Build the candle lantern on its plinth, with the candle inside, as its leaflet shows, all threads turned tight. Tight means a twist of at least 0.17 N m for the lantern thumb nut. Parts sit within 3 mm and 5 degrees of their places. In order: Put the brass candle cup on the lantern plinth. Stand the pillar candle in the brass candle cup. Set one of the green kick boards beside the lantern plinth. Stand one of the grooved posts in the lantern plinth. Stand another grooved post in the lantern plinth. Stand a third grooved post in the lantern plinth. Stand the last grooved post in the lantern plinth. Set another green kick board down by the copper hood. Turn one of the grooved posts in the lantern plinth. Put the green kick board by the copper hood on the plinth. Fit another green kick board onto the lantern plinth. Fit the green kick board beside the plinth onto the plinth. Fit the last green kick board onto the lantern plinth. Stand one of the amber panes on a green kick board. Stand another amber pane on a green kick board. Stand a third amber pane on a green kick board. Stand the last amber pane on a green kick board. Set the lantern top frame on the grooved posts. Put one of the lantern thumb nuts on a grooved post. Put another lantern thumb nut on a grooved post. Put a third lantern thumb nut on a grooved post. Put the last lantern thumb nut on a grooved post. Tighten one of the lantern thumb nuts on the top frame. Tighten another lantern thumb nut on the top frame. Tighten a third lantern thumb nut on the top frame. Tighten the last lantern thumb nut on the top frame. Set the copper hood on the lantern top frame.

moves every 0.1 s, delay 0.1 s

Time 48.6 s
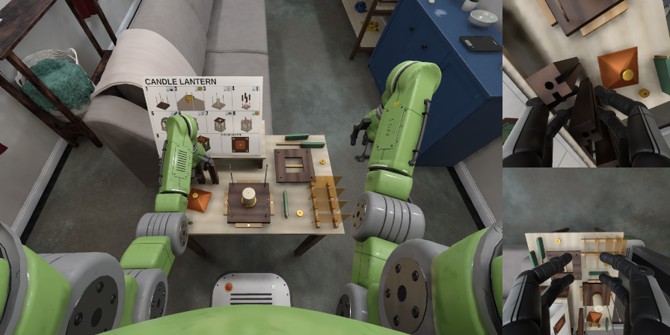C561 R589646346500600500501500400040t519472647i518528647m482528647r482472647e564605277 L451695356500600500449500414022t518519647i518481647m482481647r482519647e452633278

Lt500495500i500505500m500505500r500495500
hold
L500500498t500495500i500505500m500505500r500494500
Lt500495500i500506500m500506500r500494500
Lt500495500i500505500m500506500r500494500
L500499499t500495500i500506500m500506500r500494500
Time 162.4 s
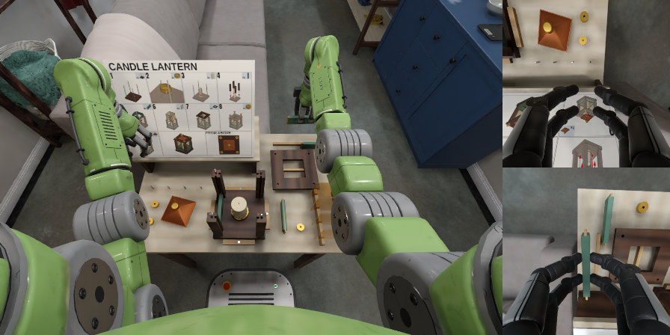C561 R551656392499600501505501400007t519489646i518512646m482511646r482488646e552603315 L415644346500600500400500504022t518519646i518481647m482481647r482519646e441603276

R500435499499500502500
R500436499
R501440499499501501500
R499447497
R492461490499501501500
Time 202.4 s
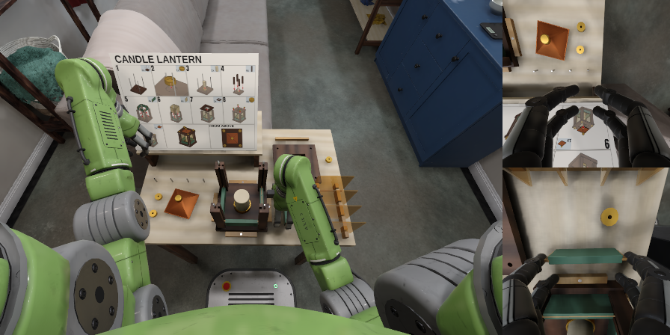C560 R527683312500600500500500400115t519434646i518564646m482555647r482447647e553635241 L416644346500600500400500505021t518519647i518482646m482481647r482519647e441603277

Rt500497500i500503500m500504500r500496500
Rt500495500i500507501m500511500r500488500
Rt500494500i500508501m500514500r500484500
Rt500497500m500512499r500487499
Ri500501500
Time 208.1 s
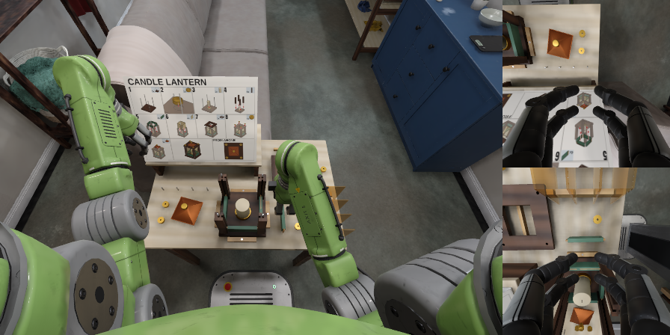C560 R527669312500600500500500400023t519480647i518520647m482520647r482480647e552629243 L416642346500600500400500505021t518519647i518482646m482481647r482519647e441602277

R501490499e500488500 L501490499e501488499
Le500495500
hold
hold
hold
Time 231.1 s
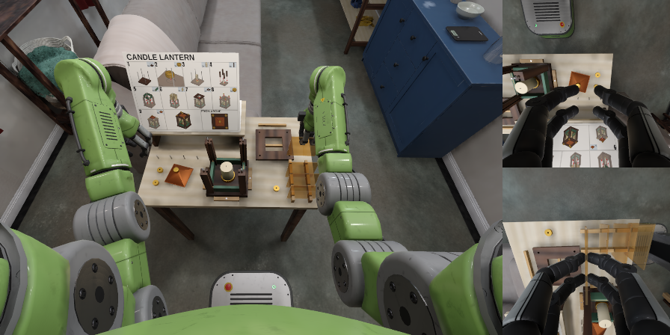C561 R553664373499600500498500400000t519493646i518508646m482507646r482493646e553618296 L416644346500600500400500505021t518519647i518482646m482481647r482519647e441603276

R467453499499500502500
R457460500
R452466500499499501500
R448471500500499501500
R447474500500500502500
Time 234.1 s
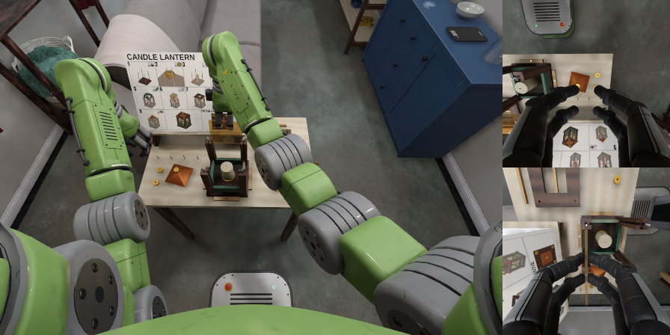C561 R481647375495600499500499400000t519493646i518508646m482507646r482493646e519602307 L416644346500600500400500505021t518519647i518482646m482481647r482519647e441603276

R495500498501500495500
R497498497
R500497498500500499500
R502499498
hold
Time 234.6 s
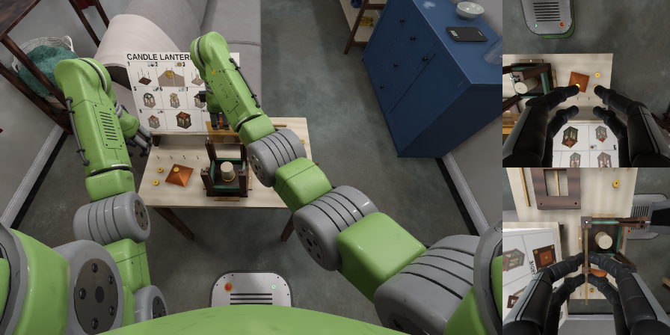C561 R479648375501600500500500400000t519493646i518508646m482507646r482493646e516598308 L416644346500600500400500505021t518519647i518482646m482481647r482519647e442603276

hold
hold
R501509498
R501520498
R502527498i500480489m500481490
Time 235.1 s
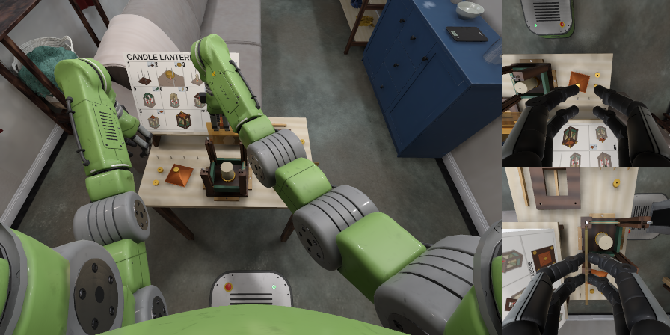C561 R479651374501600499500499400000t519493646i518508646m482507646r482493646e516599308 L416644346500600500400500505021t518519647i518482646m482481647r482519647e442603276

R501527499
R501528499
R501527498
R502528498
R501528498
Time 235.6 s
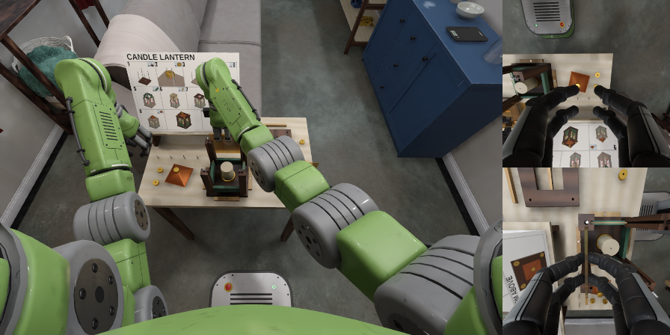C561 R479666374501600499500499400000t519493646i518508646m482507646r482493646e516603307 L416644346500600500400500505021t518519647i518482646m482481647r482519647e442603276

R501524498
R501519498
R502511498
hold
hold
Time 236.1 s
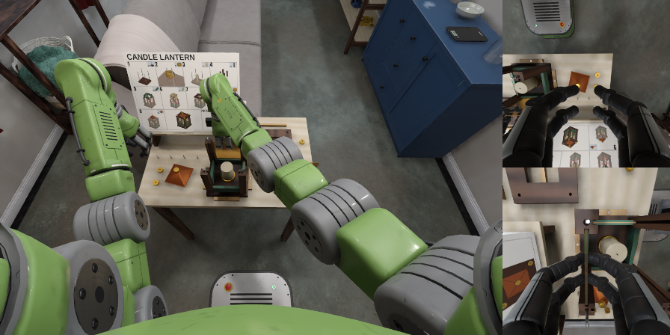C561 R479676375501600499500499400000t519493646i518508646m482507646r482493646e516604307 L416644346500600500400500505021t518519647i518482646m482481647r482519647e442603276

R501498498
hold
R501499499
hold
hold
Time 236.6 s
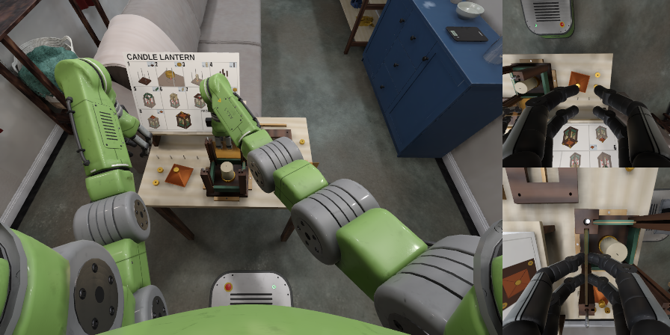C561 R479676375501600499500499400000t519493646i518508646m482507646r482493646e516605307 L416644346500600500400500505021t518519647i518482646m482481647r482519647e441603276

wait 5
Rt500508496i500489495m500489495r500511495
Rt500501500i500499500m500499500r500501500
Rt500499500i500501500m500501500r500499500
Rt500498500i500501500m500501500r500499500
Rt500498499i500501499m500502499r500498499
Rt500498500i500502500r500498500
Rt500493500i500508500m500508500r500492500
Ri500507500m500507500
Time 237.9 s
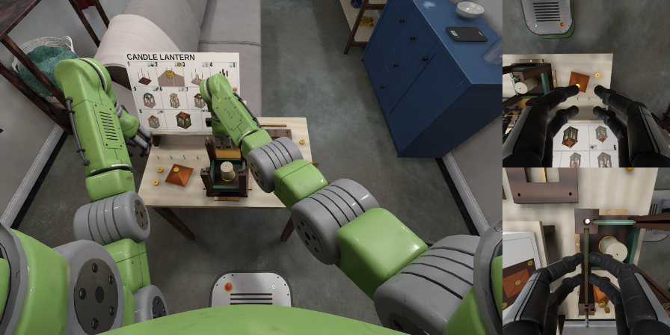C561 R479676375501600499500499400005t519490647i518511646m482510646r482489646e516605307 L416644346500600500400500505021t518519647i518482646m482481647r482519647e442603276

Ri500504500r500495500
Rm500502500
hold
hold
R502491498
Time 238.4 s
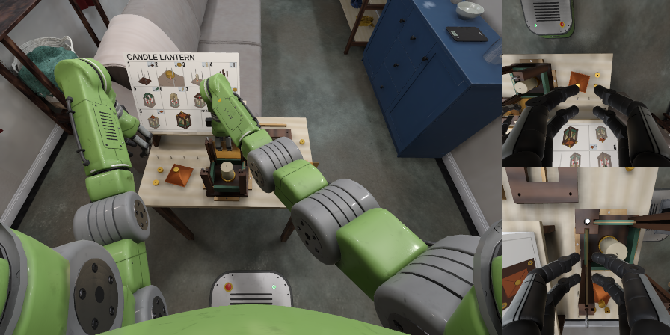C561 R479676375501600500500500400016t519484647i518516646m482516646r482483646e516605307 L416644346500600500400500505021t518519647i518482646m482481647r482519647e441603276

R502477498
R509464497
R521458495
R536461492
R548469489
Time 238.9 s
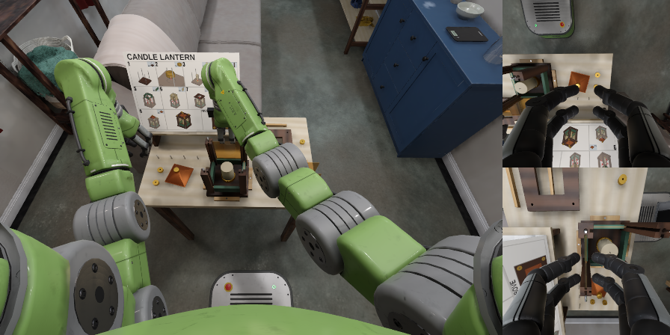C561 R484661374500600500500500400016t519484647i518516646m482516646r482483646e519607305 L416644346500600500400500505021t518519647i518482646m482481647r482519647e442603276

R555479488499501499500
R558487488499501499500
R559493488
R560498488
R560502488
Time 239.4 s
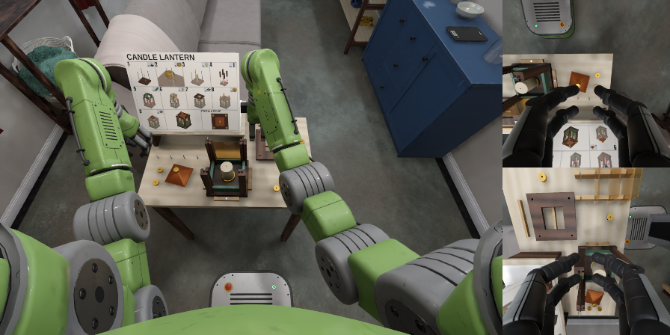C561 R511653368500600501499501400016t519484647i518516646m482516646r482483646e533614298 L416644346500600500400500505021t518519647i518482646m482481647r482519647e441603276

R560507488499501500500
R559512488
R558517489
R554523490
R549531490
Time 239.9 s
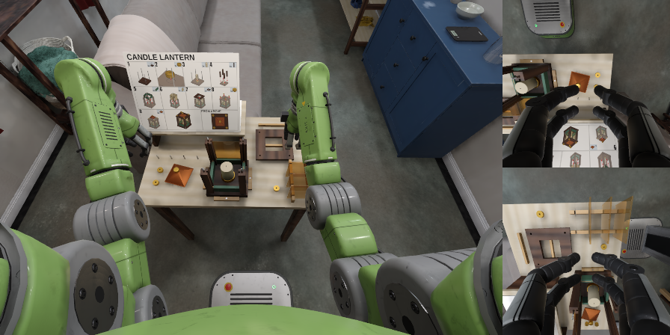C561 R541658363499600501498501400016t519484647i518516646m482516646r482483646e547619290 L416644346500600500400500505021t518519647i518482646m482481647r482519647e441603276

R538536491
R523537494
R510529497
R503515498
hold
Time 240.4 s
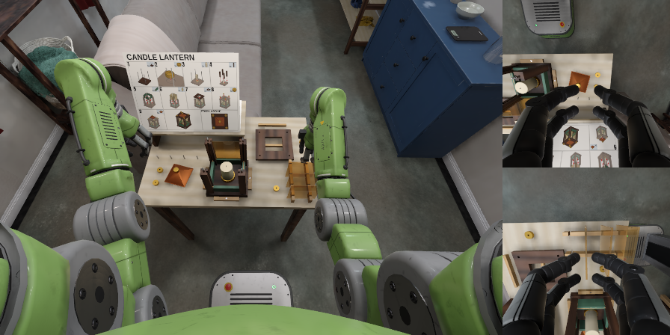C561 R554675360500600500499500400016t519484647i518516646m482516646r482483646e553628285 L416644346500600500400500505021t518519647i518482646m482481647r482519647e441603276

hold
hold
R500509499
R500519499
R500525499
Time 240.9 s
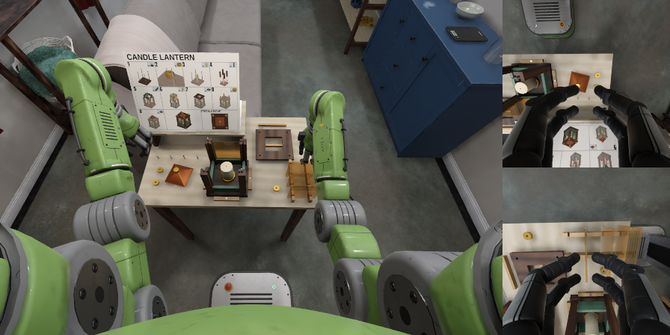C561 R555678360500600500499500400016t519484647i518516646m482516646r482483646e553630284 L416644346500600500400500505021t518519647i518482646m482481647r482519647e441603276

R500526500
R500524499
R500519498
R501510499
R501503499501501500500
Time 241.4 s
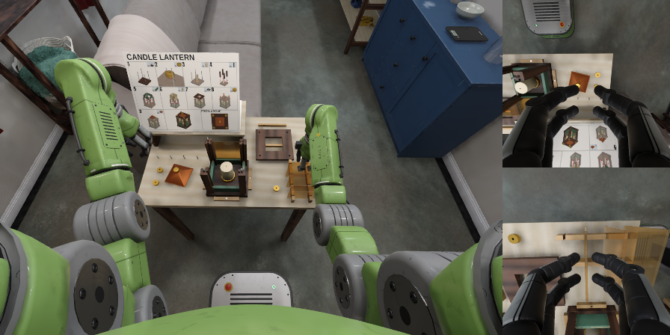C561 R554690360500600500499500400016t519484647i518516646m482516646r482483646e553633283 L416644346500600500400500505021t518519647i518482646m482481647r482519647e441603276

hold
hold
Rt500503500i500498500m500498500r500502500
Rt500505500i500495500m500496500r500504500
R500499498t500505500m500496500
Rt500505500i500495500m500496500r500504500
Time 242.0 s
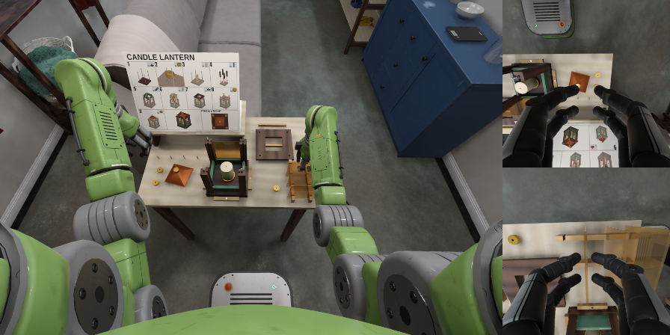C561 R555690360500600500498500400012t519486647i518514646m482515646r482485646e553634283 L416644346500600500400500505021t518519647i518482646m482481647r482519647e441603276

Rt500505500i500495500m500496500r500504500
Rt500505500i500495500m500496500r500504500
Rt500505500i500495500m500496500r500504500
Rt500500499i500500499m500495500r500504500
Ri500500499m500501500r500504500
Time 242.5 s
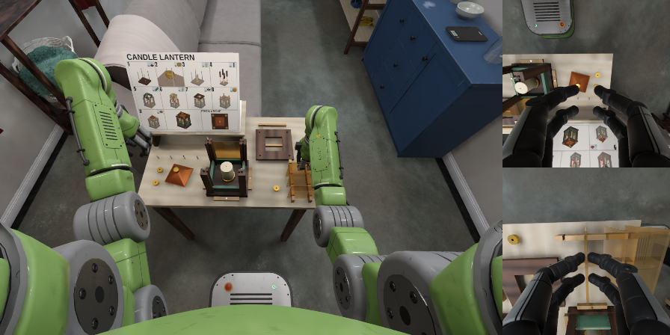C561 R555690360500600500498500400001t519492647i518509647m482510647r482490646e553634283 L416644346500600500400500505021t518519647i518482646m482481647r482519647e441603276

Rt500500499m500501499r500502500
Rt500508498i500491497m500492497r500506497
Rt500513495i500483493m500484493r500513493
Rt500516493i500478490m500479490r500519490
hold
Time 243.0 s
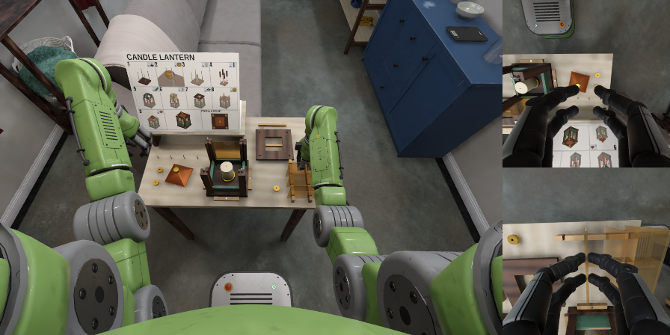C561 R554690360500600500498500400000t519493647i518509647m482509646r482493646e553634283 L416644346500600500400500505021t518519647i518482646m482481647r482519647e441603276

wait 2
Rr500517491
hold
R500497499
R500488499
R500478499
R500472499
R500472499
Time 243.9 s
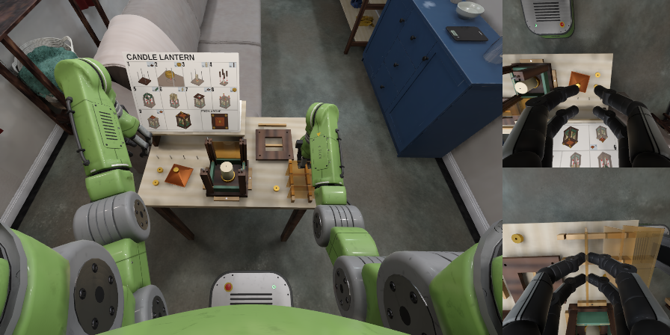C561 R554686360500600500498500400000t519494647i518508647m482508646r482493646e553633283 L416644346500600500400500505021t518519647i518482646m482481647r482519647e441603276

R500482499
R501493499
R501499499
hold
hold
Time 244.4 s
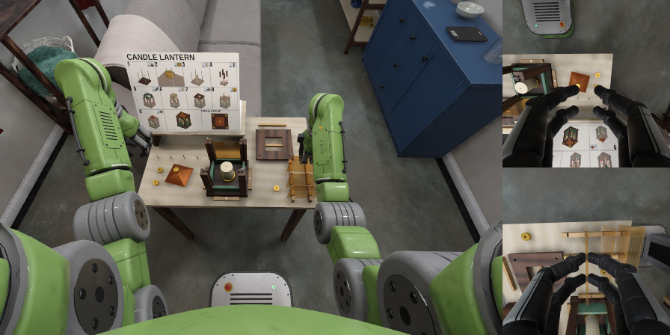C561 R555679360500600500498500400000t519494647i518508647m482508646r482493646e553631284 L416644346500600500400500505021t518519647i518482646m482481647r482519647e441603276

hold
R486489495500500501500
R470479491
R459470489500499501500
R454465488
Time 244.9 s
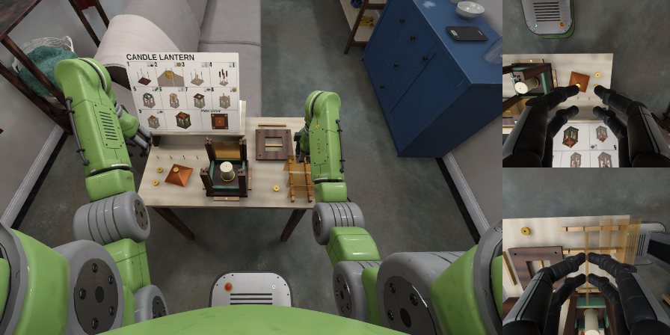C561 R549675358499600500498500400000t519494647i518508647m482508646r482493646e551630283 L416644346499600500400499505021t518519647i518482646m482481647r482519647e441603276

R452462487499500502500i500479489r500516492
R452461487499500502500
R453460488499500502500
R453460487499500502500
R453461487499499503500
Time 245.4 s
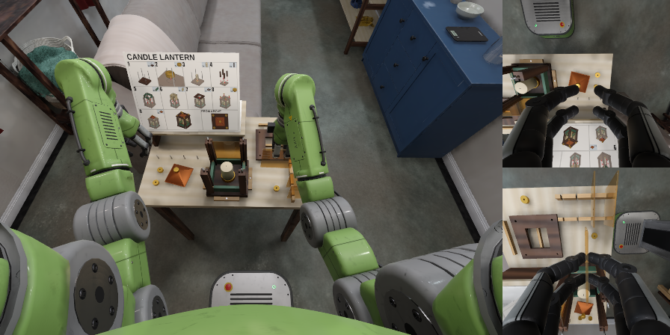C561 R525656353497600500498500400000t519494647i518508647m482508646r482493646e543621282 L416644346500600500400500505021t518519647i518482646m482481647r482519647e441603276

R454462487
R453461487500500502500
R452463486500500502500
R450467486500500503500
R451475486
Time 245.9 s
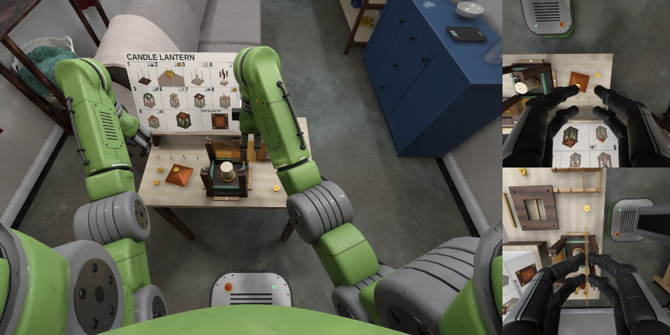C561 R500637347494600500499500400000t519494647i518508647m482508646r482493646e534604282 L416644346500600500400500505021t518519647i518482646m482481647r482519647e441603276

R458491488500500502500
R470510491
R485526495
R496532497
R501523498500500502500
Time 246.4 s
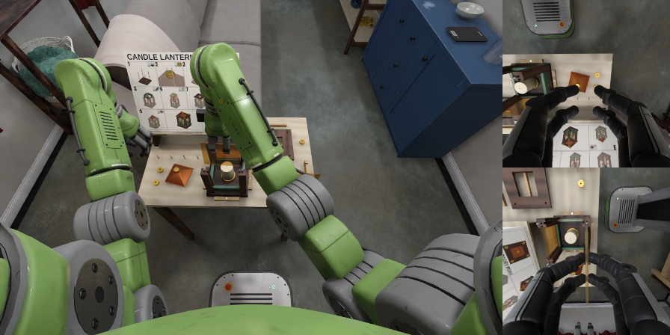C561 R481636342492600500499500400000t519494647i518508647m482508646r482493646e526604283 L416644346500600500400500505021t518519647i518482646m482481647r482519647e442603276

Re505486494
Re504478495
hold
hold
R502499498
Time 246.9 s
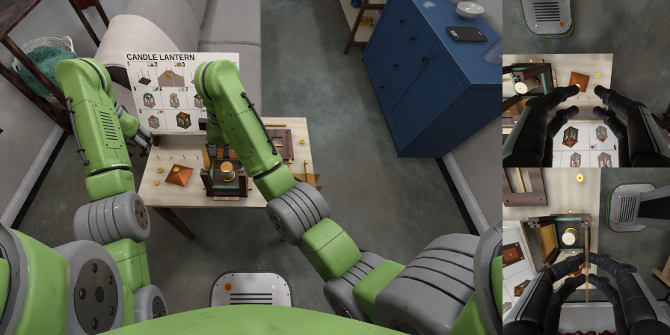C561 R480642342491600500499499400000t519494647i518508647m482508646r482493646e526609283 L416644346500600500400500505021t518519647i518482646m482481647r482519647e441603276

R503500498501499500500
hold
R502501499t500515492i500478488r500515493e501499500
R501503499e501499500
R501505499e501501499
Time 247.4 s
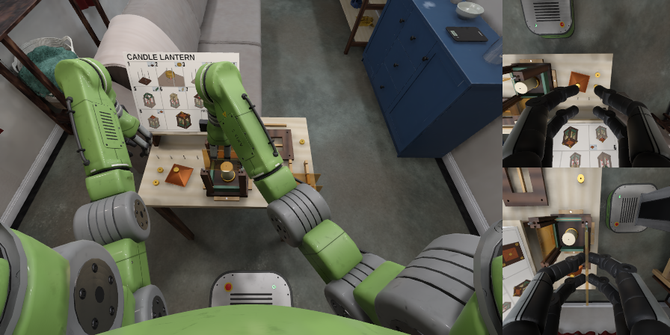C561 R481643342491600500500500400000t519494647i518508647m482508646r482493646e526610282 L416644346500600500400500505021t518519647i518482646m482481647r482519647e441603276

R503506498e502501498 Le500501501
R505507498e503502498
R505509498e503505499
R504511499e501506500
R501512500499500497500e496503502
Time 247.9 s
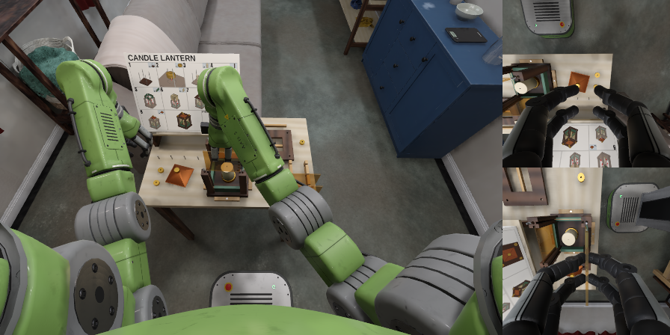C560 R481645342490600501500501400000t518494646i518508646m482508646r482493646e527611282 L416644346500600500400500505021t518519647i518482646m482481647r482519647e442604277

R498513500499500494500t500514493i500479490r500518490e491500503
R497512500499500493500e490498502 Le500501501
R498511499500501494500e492498501 Le499502501
R500510498
R502509497499500499500
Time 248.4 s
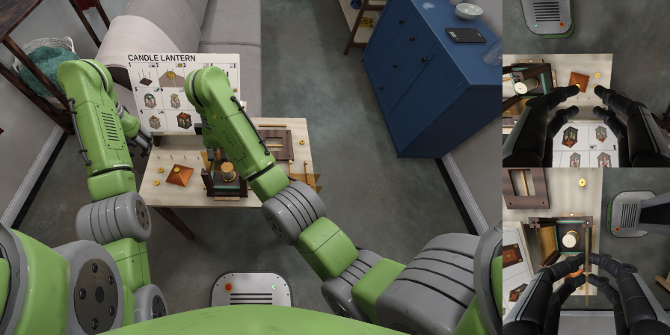C560 R479646343499600501500501400000t519494646i518508646m482508646r482493645e523608283 L416645347500600500400500505021t518519647i518482646m482481647r482519647e442605277

hold
hold
R504503499499500502500
R507496499499500505500
R509490499500500506500
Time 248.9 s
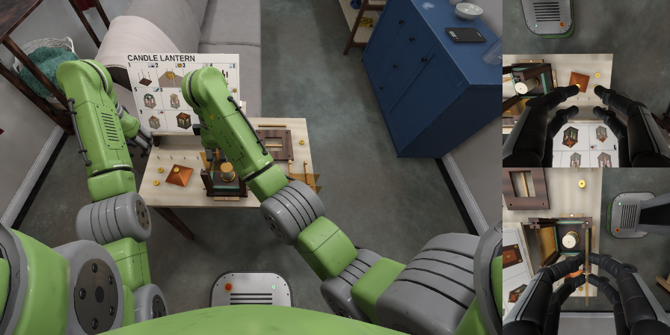C560 R479646343499600501500501400000t519494646i518508646m482507646r482493645e523608283 L416645347500600500400500505021t518519647i518482646m482481647r482519647e441605277

R508487498500500506500
R506489498500500504500
hold
R500498498
hold
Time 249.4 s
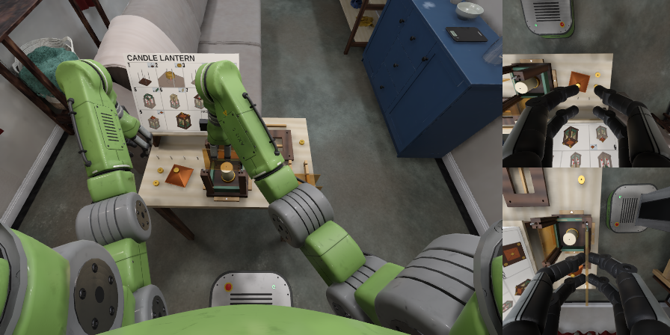C561 R481642342491600501500501400000t519494646i518508646m482508646r482493645e526608281 L416644346500600500400500505021t518519647i518482646m482481647r482519647e441605276

hold
hold
R502499499
R503499499
hold
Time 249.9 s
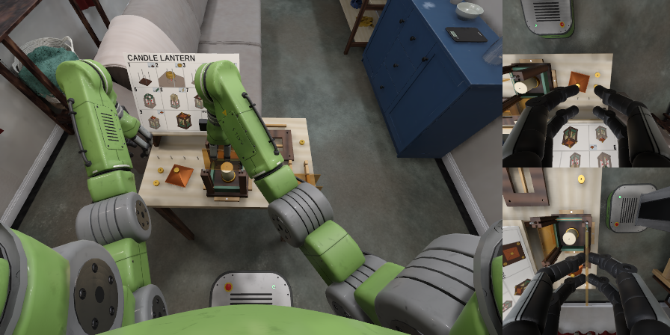C561 R481642342491600500500500400000t519494646i518508646m482508646r482493645e527608281 L416645346500600500400500505021t518519647i518482646m482481647r482519647e441605276

hold
hold
R501501499
R501503498501500500500
R501506498
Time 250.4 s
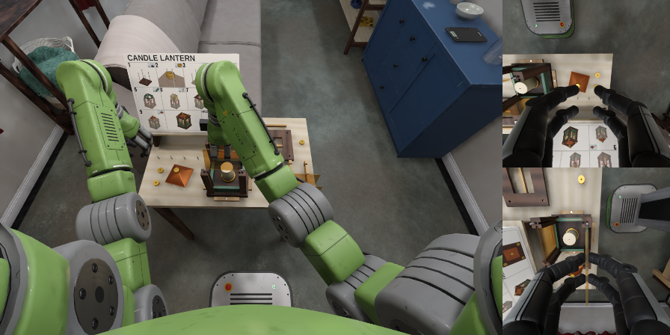C561 R481643342491600500500500400000t519494646i518508646m482508646r482493645e527608282 L416645346500600500400500505021t518519647i518482646m482481647r482519647e441605276

R502507498
R503507498
R505506499
R505509499
R504511499
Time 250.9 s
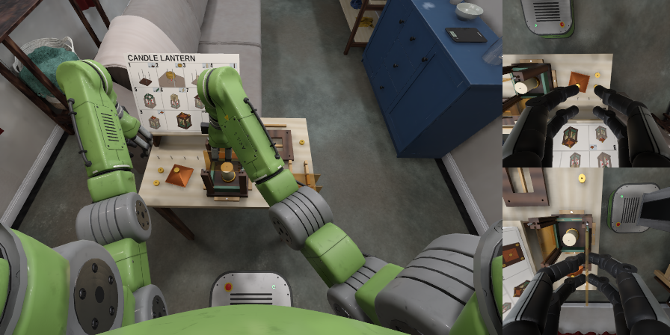C560 R482645342491600502500502400000t518494646i518508646m482507646r482493645e527610281 L416645346500600500400500505021t518519647i518482646m482481647r482519647e442605277

R500512499499500497500
R497513499499500494500
R496512499499500493500
R498511499500500494500
R501509499
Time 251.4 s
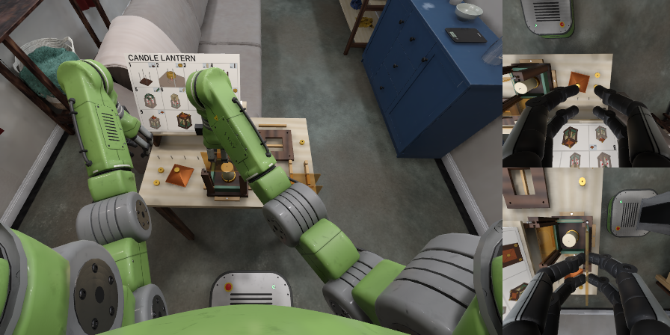C560 R479646343498600502500502400000t518494646i518508646m482507646r482493645e524609283 L416645347500600500400500505021t518519647i518482646m482481647r482519647e442605277

hold
hold
hold
R505503499499500502500
R508496499499500505500e509498497 Le500501500
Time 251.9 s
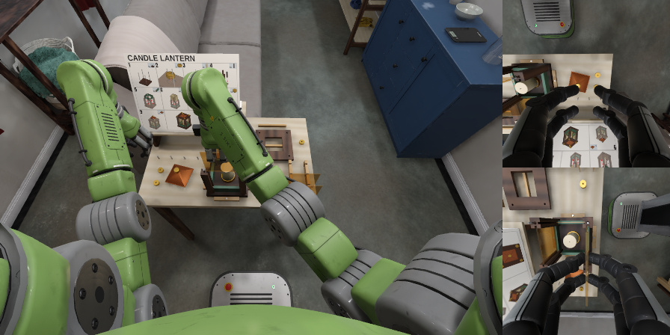C560 R478646343499600502500502400000t519494646i518508646m482507646r482493645e523608283 L416645347500600500400500505021t518519647i518482646m482481647r482519647e441605278

R509490499499500506500
R508486498500500506500
R506489498
hold
hold
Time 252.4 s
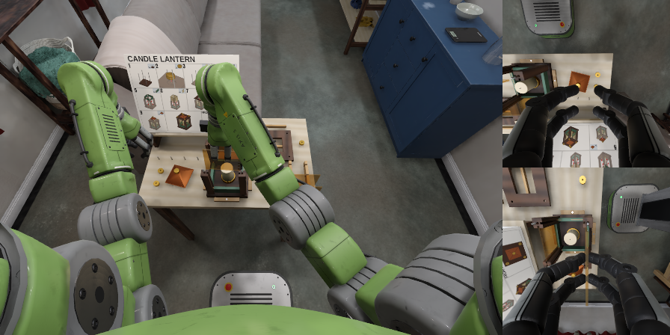C561 R481643342491600502500502400000t519494646i518508646m482507646r482493645e527608280 L416645346500600500400500505021t518519647i518482646m482481647r482519647e441606276

hold
hold
R501499499
R502500498
R502503498501500500500
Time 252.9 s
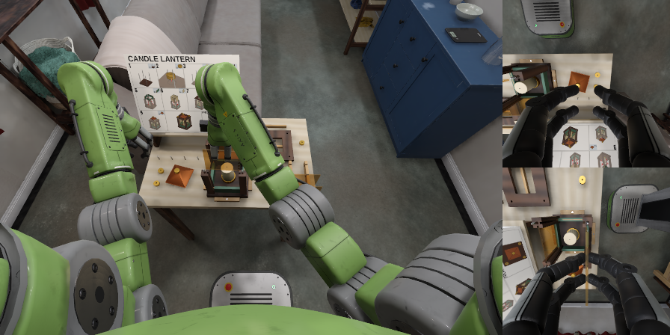C561 R481643342491600501500501400000t519494646i518508646m482507646r482493645e527608281 L416646346500600500400500505021t518519647i518482646m482481647r482519647e441606276

R501506498
R501508498
R502508498
R504507499
R505508499
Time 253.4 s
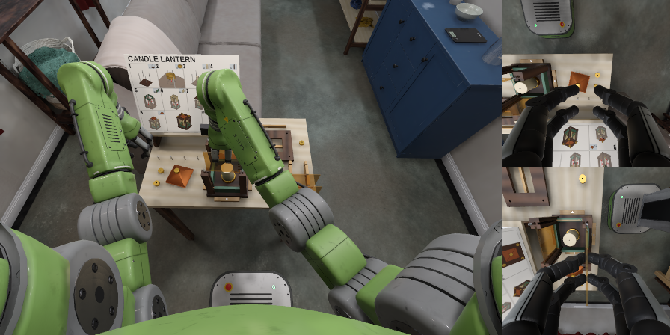C561 R481646342491600502500502400000t518494646i518508646m482507646r482493645e527610280 L416646346500600500400500505021t518519647i518482646m482481647r482519647e441606277

R505510499
R502512499500500498500
R499513499500500495500
R497512499499500494500
R497511500499501494500
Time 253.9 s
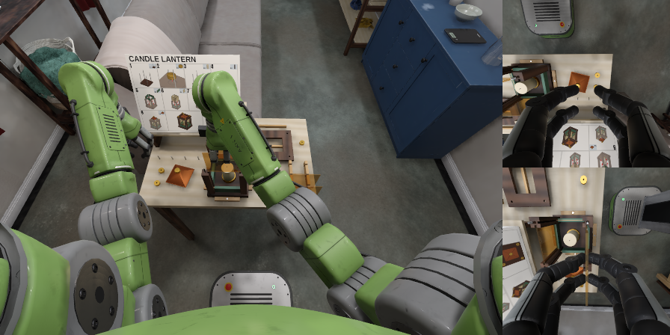C560 R480647343495600504500504400000t518494646i518508646m482507646r482493645e526611281 L416646347500600500400500505021t518519647i518482646m482481647r482519647e442606278

R499510499499501495500
R501510498499500498500
hold
hold
hold
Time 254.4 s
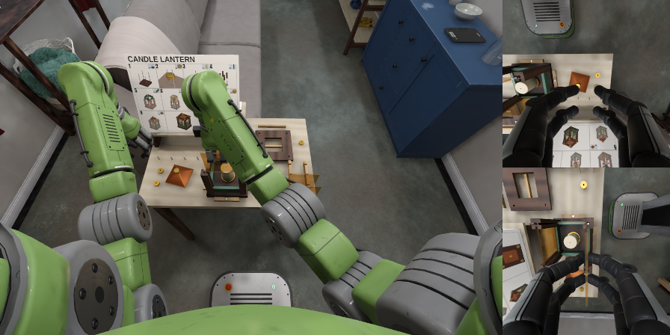C560 R478647343500600503500503400000t519494646i518508646m482507646r482493645e523608282 L416646347500600500400500505021t518519647i518482646m482481647r482519647e441606278

R504503498499500502500
R507496498499500504500
R508491499500500506500
R508487499500500506500
R506489498500500504500
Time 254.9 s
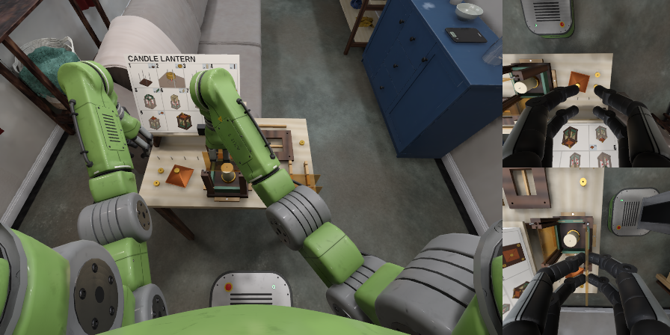C561 R481645342494600503500503400000t519494646i518508646m482507646r482493645e526609280 L416646346500600500400500505021t518519647i518482646m482481647r482519647e442606276

hold
hold
hold
hold
hold
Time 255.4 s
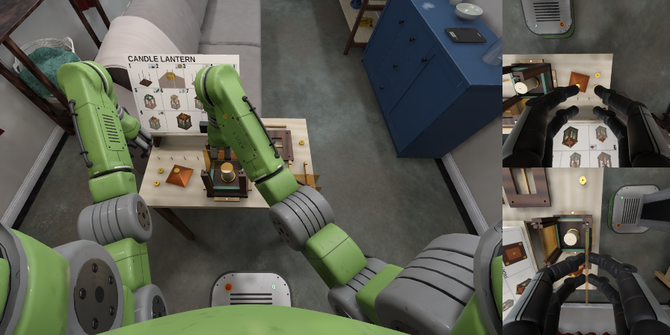C561 R481643342492600503500503400000t519494646i518508646m482507646r482493645e527609280 L416646346500600500400500505021t518519647i518482646m482481647r482519647e441606277

R501501500
R501502500501500500500
R501502499
R501502499
R501504499
